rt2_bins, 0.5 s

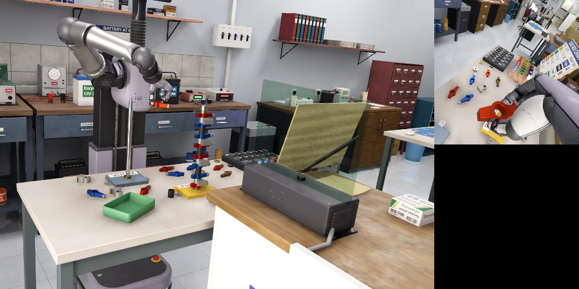R 398 -74 346, -38 2 -92, 5 100 1, 15, tips 13 19 104, 13 55 105, 6 38 52, -8 36 47. Base. Camera 1639 -750 586, -76 59 -26, 59 80 10

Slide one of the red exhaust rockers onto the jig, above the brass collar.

0 52 105 140 129 125 175 255 128 128 128 128 128 128 128 128 128 128 128 128 128 128 128
